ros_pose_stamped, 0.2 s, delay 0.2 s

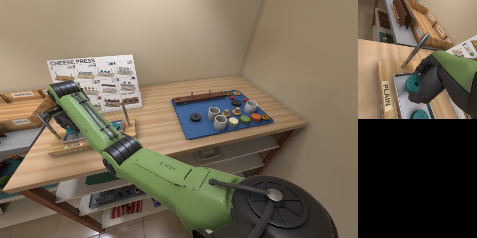R 722 61 939, 1 0 -100, 89 45 1, 42, tips 14 18 124, 24 74 126, 6 74 125, -10 43 55. Base. Head -38 41. Camera 116 -52 1352, 59 -46 -66, -61 -79 0
pose: {position: {x: 0.7219, y: 0.0606, z: 0.9386}, orientation: {x: 0.526, y: 0.850, z: 0.002, w: 0.002}}
gripper: {position: 0.0417}
thumb: {thumb_x: 0.0143, thumb_y: 0.0176, thumb_z: 0.1244}
index: {index_x: 0.0238, index_y: 0.0740, index_z: 0.1256}
middle: {middle_x: 0.0061, middle_y: 0.0745, middle_z: 0.1253}
ring: {ring_x: -0.0100, ring_y: 0.0431, ring_z: 0.0555}
base: {forward: 0.0000, left: 0.0000, turn_left: 0.000}
head: {pan: -0.661, tilt: 0.721}

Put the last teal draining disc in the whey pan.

pose: {position: {x: 0.7240, y: 0.0613, z: 0.9254}, orientation: {x: 0.527, y: 0.850, z: 0.002, w: 0.003}}
gripper: {position: 0.0271}
thumb: {thumb_x: 0.0151, thumb_y: 0.0334, thumb_z: 0.1215}
index: {index_x: 0.0227, index_y: 0.0659, index_z: 0.1245}
middle: {middle_x: 0.0061, middle_y: 0.0671, middle_z: 0.1235}
ring: {ring_x: -0.0100, ring_y: 0.0432, ring_z: 0.0554}
head: {pan: -0.658, tilt: 0.722}
